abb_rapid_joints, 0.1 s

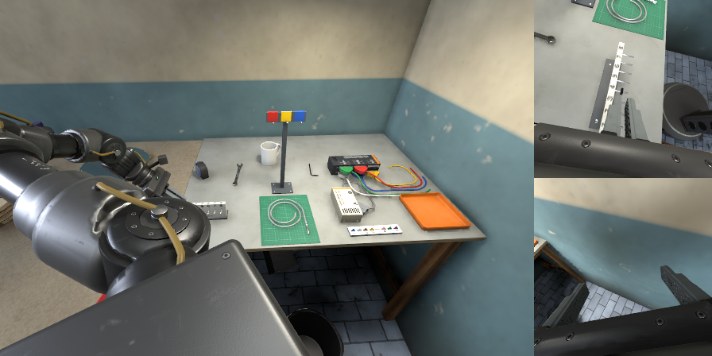R joints 8 106 13 135 -60 -13 -48, 476 -465 370, 78 -1 -63, 7 -99 10, 110. L joints 75 128 -109 93 -36 42 -143, 137 686 114, 56 -31 -77, -49 -87 0, 8. Torso joints 772. Base. Head 58 38. Camera 96 73 640, 41 67 -62, 85 -53 0
T_ROB_R: MoveAbsJ [8.1,106.0,13.3,135.1,-59.8,-12.6,-47.6], vmax, fine, tool0;
T_ROB_R: g_MoveTo 110.0;
T_ROB_L: MoveAbsJ [74.8,128.0,-109.3,93.2,-35.5,42.0,-143.3], vmax, fine, tool0;
T_ROB_L: g_MoveTo 7.6;
Set_torso [772.1];
Set_base [0.0,0.0,0.0];
Set_head [58.1,38.3];

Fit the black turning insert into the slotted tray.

T_ROB_L: MoveAbsJ [75.3,127.8,-109.8,93.6,-35.3,41.3,-143.1], vmax, fine, tool0;
T_ROB_L: g_MoveTo 8.8;
Set_base [-0.1,0.0,0.0];
